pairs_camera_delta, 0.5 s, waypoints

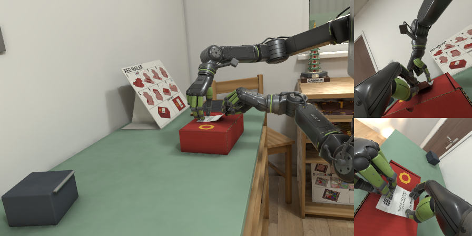R 97 -13 1056, 10 96 26, -58 27 -77, 34, tips 15 22 125, 24 71 125, 6 71 125, -10 40 66, -21 39 60. L 168 -28 1017, -73 52 45, 62 78 10, 0, tips 16 -35 124, 24 -46 124, 6 -49 125, -10 -42 58, -22 -41 53. Base. Camera 1132, -10 -96 -25

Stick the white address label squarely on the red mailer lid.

R: position x=+1 y=+7 z=+2 rotation rx=+0.0 ry=+0.1 rz=+0.0 grip=+1 thumb thumb_x=+0 thumb_y=+0 thumb_z=+0 index index_x=+0 index_y=+0 index_z=+0 middle middle_x=+0 middle_y=+0 middle_z=+0 ring ring_x=+0 ring_y=+0 ring_z=+0 little little_x=+0 little_y=+0 little_z=+0 | L: position x=+0 y=+0 z=+0 rotation rx=-0.2 ry=-0.3 rz=+0.2 thumb thumb_x=+2 thumb_y=-5 thumb_z=-1 index index_x=-1 index_y=+2 index_z=+0 middle middle_x=+0 middle_y=+1 middle_z=-1 ring ring_x=+0 ring_y=+0 ring_z=+0 little little_x=+1 little_y=+1 little_z=+0 | base forward=+0 left=+0 turn_left=+0.0
